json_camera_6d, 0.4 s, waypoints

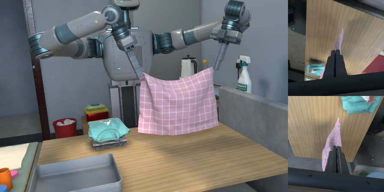R -19 -89 1106, 40 85 33, -27 -24 93, 2. L 319 -128 1191, -28 95 14, 65 30 -70, 2. Base. Camera 478, -5 -97 -23
{"right": {"position": [-0.019, -0.089, 1.106], "rotation": [-0.876, 0.461, -0.138, -0.272, -0.237, 0.933], "gripper": 0.002}, "left": {"position": [0.319, -0.128, 1.191], "rotation": [0.708, 0.102, 0.699, 0.649, 0.299, -0.700], "gripper": 0.002}, "base": [0.000, 0.000, 0.000]}

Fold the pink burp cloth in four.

{"right": {"position": [-0.034, -0.105, 1.188], "rotation": [-0.885, 0.440, -0.151, -0.320, -0.340, 0.884], "gripper": 0.000}, "left": {"position": [0.312, -0.145, 1.276], "rotation": [0.743, 0.035, 0.668, 0.600, 0.407, -0.689], "gripper": 0.004}, "base": [0.000, 0.000, 0.000]}
